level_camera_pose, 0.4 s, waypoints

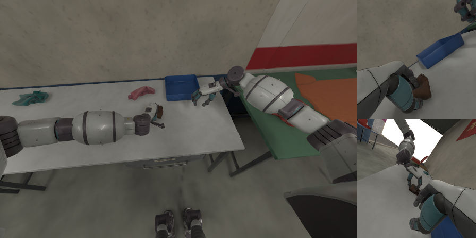R 139 565 527, -25 97 -1, -97 -25 1, 37, tips 22 29 153, 30 86 155, 6 87 154. L -161 655 507, 0 93 37, 1 37 -93, 32, tips 21 -33 153, 30 -85 155, 6 -85 155. Base. Head -6 54. Camera 1486, 0 81 58, 100 0 0
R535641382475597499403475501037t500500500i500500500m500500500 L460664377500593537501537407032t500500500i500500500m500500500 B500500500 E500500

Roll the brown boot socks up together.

R535641382475597500403475500038 L460665377500592540501540408017t500494500i500510500m500508500 E501500
